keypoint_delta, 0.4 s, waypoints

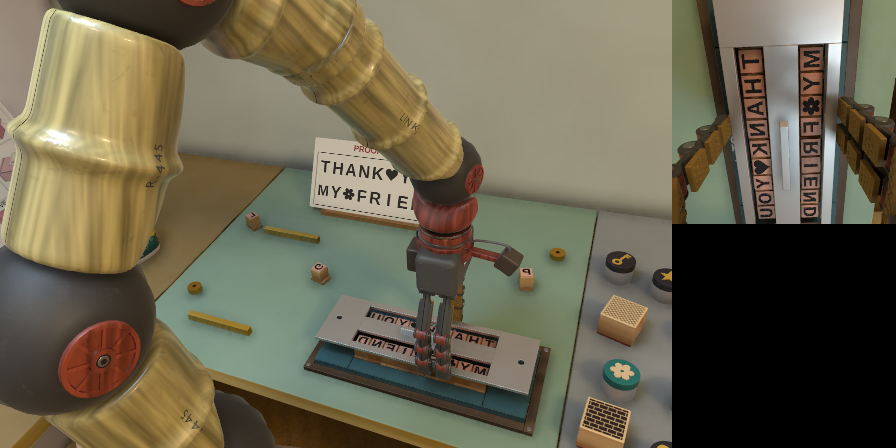R 86 619 573, 0 100 0, -42 0 -91, 97. Base. Camera 675, -7 57 82, 99 11 0

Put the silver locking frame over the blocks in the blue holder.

R500508500495500494505500506 B500500500
